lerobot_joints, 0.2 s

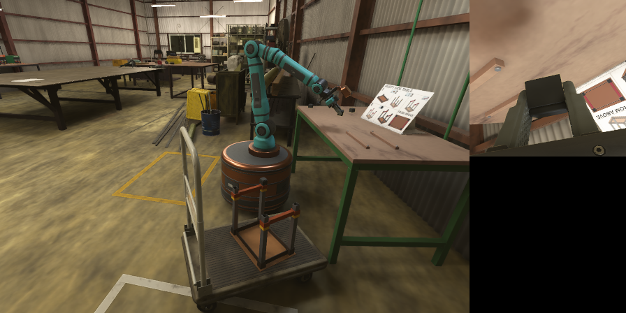R joints 30 -17 136 24 19 -21, 530 -239 837, 66 -23 -72, 44 89 12, 33. Base. Camera -163 -1858 1214, -1 91 -40, 100 1 1
{"j1.pos": 30.2, "j2.pos": -17.1, "j3.pos": 135.9, "j4.pos": 23.9, "j5.pos": 18.8, "j6.pos": -20.9, "grip.pos": 30, "forward.pos": 0.0, "left.pos": 0.0, "turn_left.pos": 0.0}

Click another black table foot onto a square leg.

{"j1.pos": 38.6, "j2.pos": -16.0, "j3.pos": 136.2, "j4.pos": 33.5, "j5.pos": 18.8, "j6.pos": -33.8, "grip.pos": 0, "forward.pos": 0.0, "left.pos": 0.0, "turn_left.pos": 0.0}
